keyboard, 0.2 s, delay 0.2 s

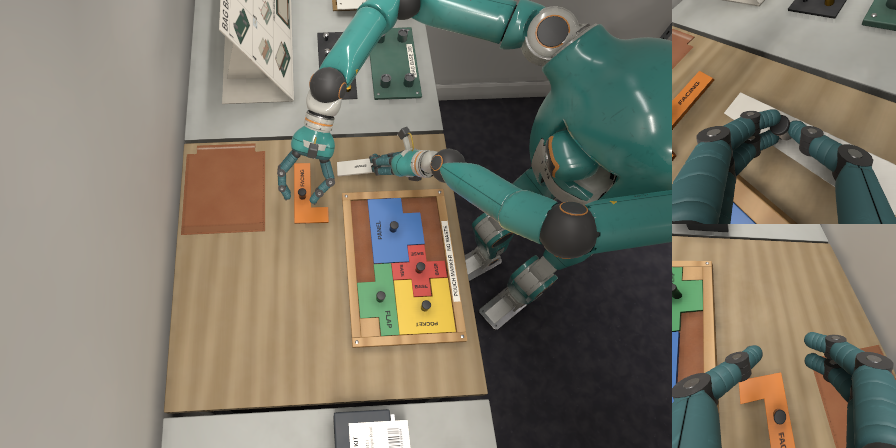R -61 1004 533, -24 70 -67, -97 -22 13, 41, tips 0 -30 145, 12 28 146, -12 28 146. L 128 1110 687, -51 70 49, 82 23 52, 7, tips 0 12 145, 12 -11 146, -12 -12 147. Base. Camera 1158, 1 91 42, 100 -2 0

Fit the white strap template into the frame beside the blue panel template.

L> r5 x7 thumb 0 -3 -2 index 0 2 -1 middle 0 2 -1
